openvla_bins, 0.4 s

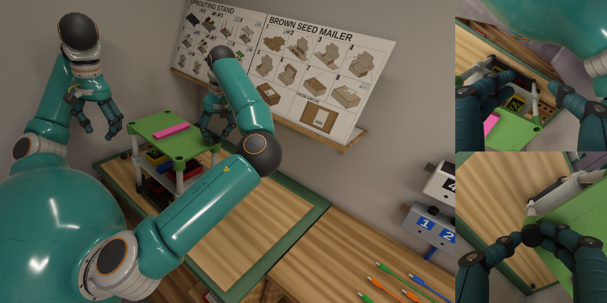R -35 -45 843, -8 82 57, -96 9 -26, 21, tips 0 -19 145, 12 19 146, -12 20 146. L -323 -54 695, -9 81 58, -97 -20 14, 43, tips 0 31 145, 12 -29 147, -12 -30 147. Base. Camera 768, 8 -82 -57

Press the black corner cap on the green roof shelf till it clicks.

128 125 126 128 128 128 11 128 133 125 128 124 127 128 123 126 128 128 128 128 128 128 87 128 128 128 128 128 128 128 128 128 128 128 128
